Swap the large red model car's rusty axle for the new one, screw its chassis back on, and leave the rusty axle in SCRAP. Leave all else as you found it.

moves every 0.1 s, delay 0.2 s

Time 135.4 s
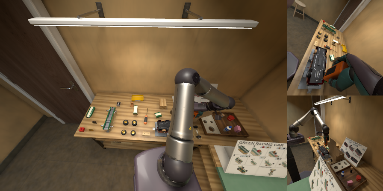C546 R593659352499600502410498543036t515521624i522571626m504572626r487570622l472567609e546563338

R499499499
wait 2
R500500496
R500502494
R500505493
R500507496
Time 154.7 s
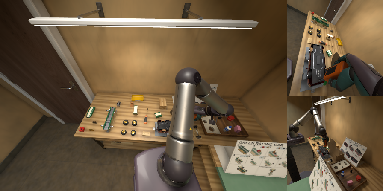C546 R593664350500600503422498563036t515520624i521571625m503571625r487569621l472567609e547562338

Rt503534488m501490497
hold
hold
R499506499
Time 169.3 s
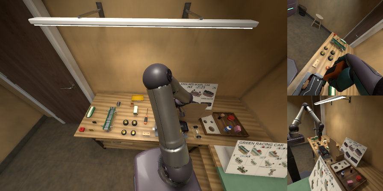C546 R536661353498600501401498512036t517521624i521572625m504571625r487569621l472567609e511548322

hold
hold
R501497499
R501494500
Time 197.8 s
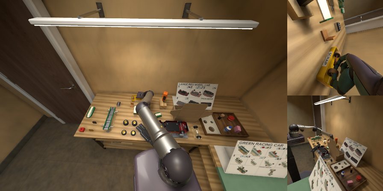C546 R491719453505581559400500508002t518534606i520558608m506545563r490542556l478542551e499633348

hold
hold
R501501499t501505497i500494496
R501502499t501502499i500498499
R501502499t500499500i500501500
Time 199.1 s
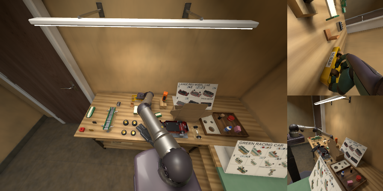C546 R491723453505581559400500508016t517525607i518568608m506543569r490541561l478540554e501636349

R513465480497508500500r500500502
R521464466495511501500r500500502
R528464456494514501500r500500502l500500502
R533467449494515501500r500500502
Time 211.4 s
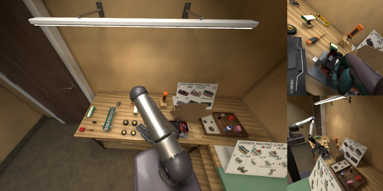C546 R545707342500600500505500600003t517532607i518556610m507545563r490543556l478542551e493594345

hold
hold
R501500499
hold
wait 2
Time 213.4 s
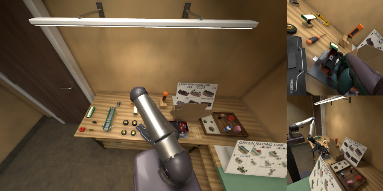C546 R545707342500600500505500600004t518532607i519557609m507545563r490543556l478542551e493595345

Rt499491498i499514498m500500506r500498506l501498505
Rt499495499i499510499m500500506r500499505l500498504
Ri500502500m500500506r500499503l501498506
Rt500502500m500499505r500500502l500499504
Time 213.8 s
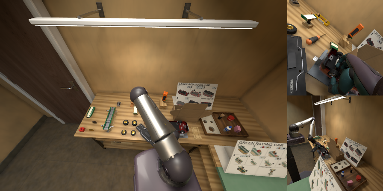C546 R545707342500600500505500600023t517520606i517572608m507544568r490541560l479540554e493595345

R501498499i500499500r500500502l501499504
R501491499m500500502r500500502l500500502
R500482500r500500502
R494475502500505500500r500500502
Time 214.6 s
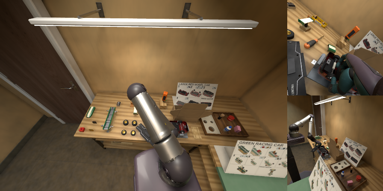C546 R543699344500600500513500599021t516522606i517572608m507544574r490541565l479539559e491584341

R447505497500524500500e446483431
R448513491500524500500e445499430
R450519489500524500500e446513428
R456527488500524500500
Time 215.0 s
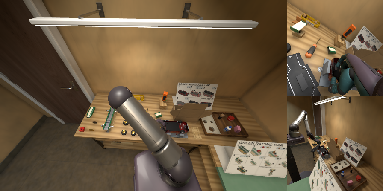C546 R527698345500600500539500592021t516522606i517572608m507544574r490541566l479539559e476572321

R462533487500523500500
R473533488500520500500
R483527490500515501500
R492517494500509501500
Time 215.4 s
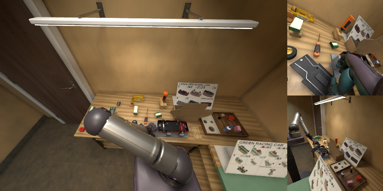C546 R512707342501600500562499578021t516522606i517572608m507544574r490541566l479539559e458579299

hold
hold
hold
hold
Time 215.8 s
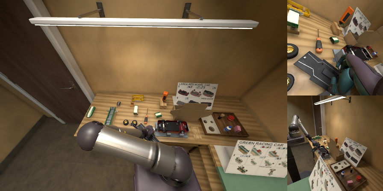C546 R509713340500600500570500571021t516522606i517572608m507544574r490541566l479539559e452589289

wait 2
R501516499500502500500
R501531499500503500500
R501538499
R501532499500502500500
R501519499
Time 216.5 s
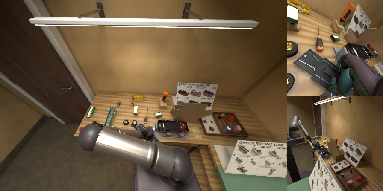C546 R509719340500600500572500570021t516522606i517572608m507544574r490541566l479539559e451593290

R502509499
hold
R501501499
hold
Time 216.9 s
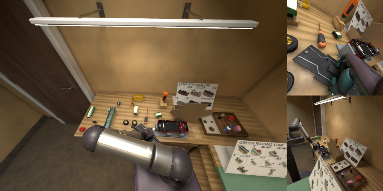C546 R509726340500600500573500569020t516522606i517572607m507544574r490541566l479539559e449602292

hold
R501500499t501505500i500496501
hold
Ri501496501
Ri500495500
Rt500501500i500495500
Rt499497500i500495500
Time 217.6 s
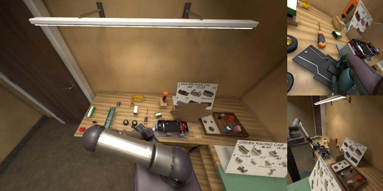C546 R509726340500600500573500569015t517526606i517568607m507544574r490541566l479539559e449602292

Rt500498500i500500501
Rt500501499i500499499m500500499r500500499
Rt500505499i500497499m500500497r500500497l501500497
Rt501506498i501496498
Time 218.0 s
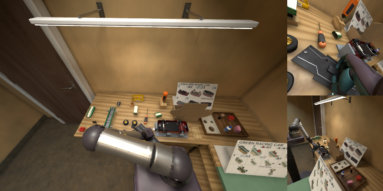C546 R509726340500600500573500569013t517525606i518563607m507544574r490541566l479539559e449601292

Rt501505499i501495499m500500497r500500497
Rt501506499i501495499m500500497r500500497l501500497
Rm500500497
Ri501494498m500500497r499500497
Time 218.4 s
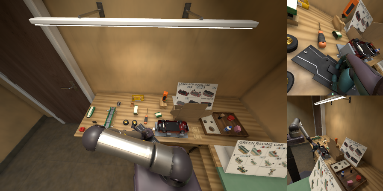C546 R509726340500600500573500569009t518529606i518562607m507544571r491541563l479539557e449602292

Rt500505498m500500497r499500497l500500498
Rm500500497l500500498
R501495500m500500497r500501497l500501498
R501487500
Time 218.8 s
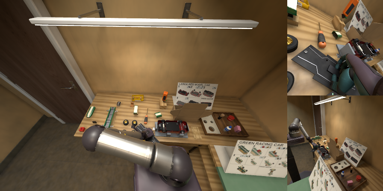C546 R509725340500600500573500569008t518530606i518563608m507544567r490540560l479539554e449601292

R499478497500498500500m500501498r500501498l500501499
R495471491500495500500
R491466485500493500500
R488462482500491500500m500500499r500501499l500501499
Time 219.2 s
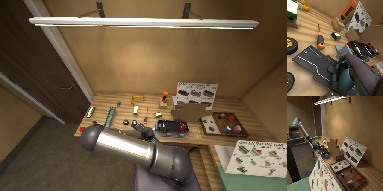C546 R508721340500600500572500570009t518530607i518563608m507544564r490541557l479540552e450598291

R493458488500489500500
R504453501500488500500
R517451515500487500500
R528451525500487500500
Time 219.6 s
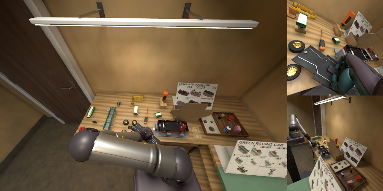C546 R505708335500600500564500577009t518530607i518563608m507545563r490542556l478541551e451586282

R535454530500486500500
R540457531500486501500e559447552
R547463529501485501500e565454553
R553471525501485501500e570464554
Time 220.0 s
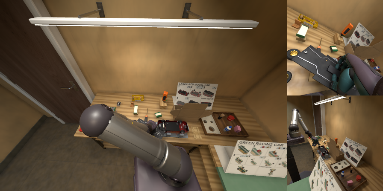C546 R514692343501600500551500586009t518530607i518563608m507545563r490542556l478541551e464566293

R560483519501485500500e572477557
R563495513500486500500
R565507505500486500500
R564516499500486500500
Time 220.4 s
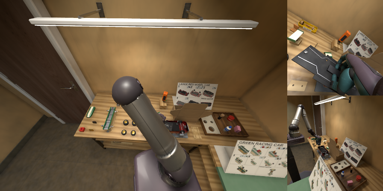C546 R531684352500600500535500594009t518530607i518563608m507545563r490542556l478541551e487553311

R563522496500485500500e561535563
R561526497500485501500e561542558
R554529498500486501500
R542533499500488501500
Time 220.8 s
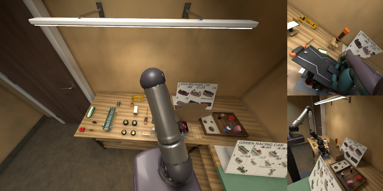C546 R550688352501600500521500598009t518530607i518563608m507545563r490542556l478541551e509558332

R527531500500491500500
R513524500
R505514500
R501506499
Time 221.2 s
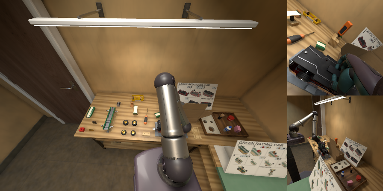C546 R565700352500600500506500600009t518530607i518563608m507545563r490542556l478541551e525573346

hold
R500500499
hold
hold
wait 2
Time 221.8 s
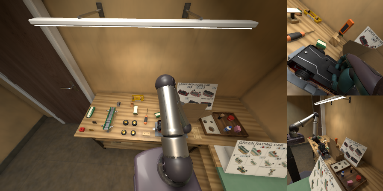C546 R566702352500600500505500600009t518530607i518563608m507545563r490542556l478541551e527578349

hold
R501501500501500502500
R502503500502500502500
R502506500502500502500
R501507500
R500509499
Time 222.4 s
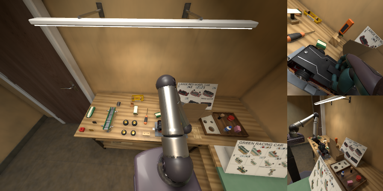C546 R566703352499600501505499600009t518530607i518563608m507545563r490542556l478541551e528578349

R500508499
R500506499
hold
hold
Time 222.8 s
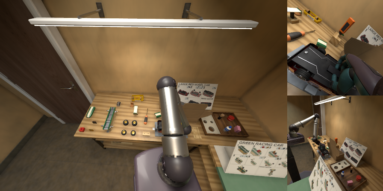C546 R566706352498600501505499600009t518530607i518563608m507545563r490542556l478541551e530582351

hold
Rt500502499i501496498
Rt501500500i500499500
Rt500498500i500502500
Rt499495501i499504500
Rt499491500i499510499m500499503r500499502l500499501
Rt499492500m500499506l500498505
Rt499493500i499506500r500499506
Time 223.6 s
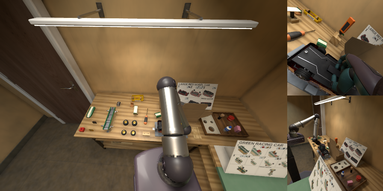C546 R566706352498600502505499600012t518528607i518565608m507545563r490542556l478541551e530583351

Rt499498499i499501500m500500506r500499504
R501496499m500500506
R501488499t500502500r500500502l501500502
R499476500500496500500r500500502e494477489
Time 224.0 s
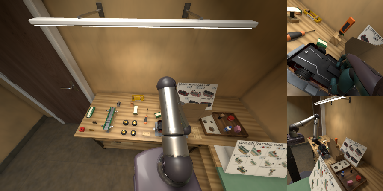C546 R566706352498600502505499600023t517520607i517573608m507544568r490541560l478539555e530583351

R496463501500490500500e492464482
R491453504500484500500r500500502l500500502e489454474
R487446508500479500500r500500502e488446466
R484445515500477500500r500500502l500500502e485446460
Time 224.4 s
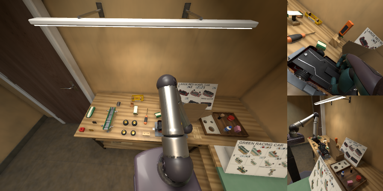C546 R566700353498600502501498600022t516521607i517573608m507544574r490540563l479539557e528576348

R483446522500476500500m500500501e484451459
R483452531499476500500
R484458540499476500500
R485466548499477500500
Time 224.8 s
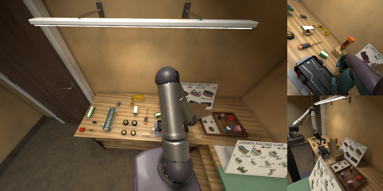C546 R561682357498600501476498597021t516522607i517572608m507543574r490540565l479539559e524558336

R487472553500477499500
R490478556500477499500
R494484558500476500500
R498488560500476500500
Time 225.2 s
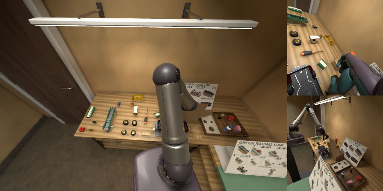C546 R556669373499600500450499587021t517522607i517572608m507543574r490540566l479539560e520552329

R500491561501476500500
R502493561501477500500
R501493561501477500500
R501494560501477500500
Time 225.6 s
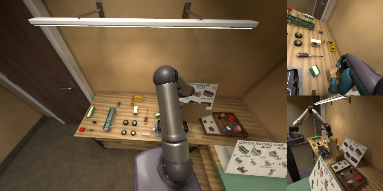C546 R555665390499600499431500572021t517522607i517572608m507544574r490540566l479539560e522559336

R501494560501477500500
R501495552501479500500
R501495542501484500500
R500496527501489500500
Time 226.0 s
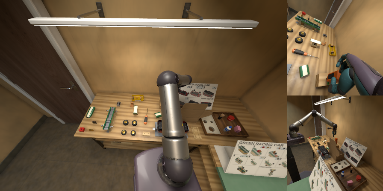C546 R555663413500600499412500548021t517522607i517572608m507544574r490540566l479539560e529572345

R500497514
hold
hold
hold
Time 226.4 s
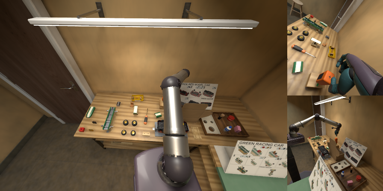C546 R555662424500600499406500534021t516522607i517572608m507544574r490540566l479539560e536582350

hold
hold
hold
R499499498
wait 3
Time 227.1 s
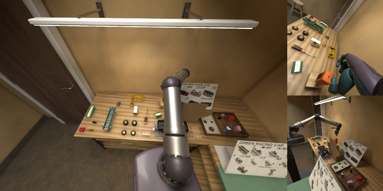C546 R555662425500600500406500533021t517522607i517572608m507544574r490540566l479539560e536582351

R500499499
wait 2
Rt500499501i500501502
Rt501495508i500508510m499501511r499500503l501499501
Rt501484516i501520517m498512532r499502527l502497513
Rt501474515i502525514m497539547r497526551l499509538
Rt498472509i504521507m498559539r495556552l493540547
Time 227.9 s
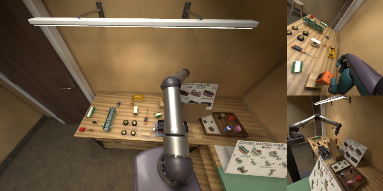C546 R555662425500600500406500533026t517519611i516577614m506543580r490540567l479539560e536582350

Ri504510501m499552519r498564529l491566529
Ri503505500m500525503l494557506
Rt499497499i501503499m500510499l498528495
Rr501506499l500509495
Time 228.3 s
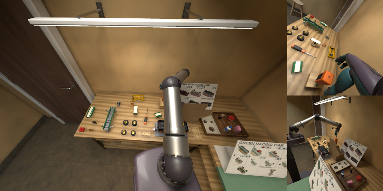C546 R555662425500600500406500533096t516490623i520602625m504601626r486596623l472586609e536582350

Rt500499500
Ri500501500
hold
hold
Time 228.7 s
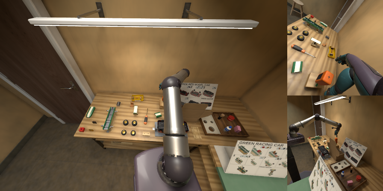C546 R555662425500600500406500533096t515488623i521605624m503606625r488607622l471603602e536582350

hold
R501515498t500505501i500495501m501495500r500495500l501497502
R503531498
R503550498t500505501i500493501m500495500r500495500
R502557499t500507500i500494500m500495500r500495500
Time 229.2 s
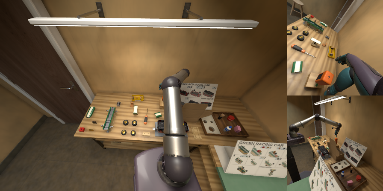C546 R555662425500600500406500533096t515489623i521605625m504605625r488606622l472604602e536582351

R500555499500499500500i500495500m500495500r500495500
R500544498t500506500i500496500m500495500r500495500l500503498
R500527499t499506500i500495500m500495500r500495500
Rt500507500i500495500m500495500r500495500
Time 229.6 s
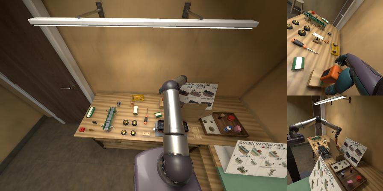C546 R556680425500600500406500533085t516497624i521596625m504598625r488598622l472601604e538592354

R500503499t500506500i500495500m500495500r500495500
Rt500506500i500495500m500495500r500495500
Rt500506500i500495500m500495500r500495500
Rt500505500i500495500m500495500r500495500
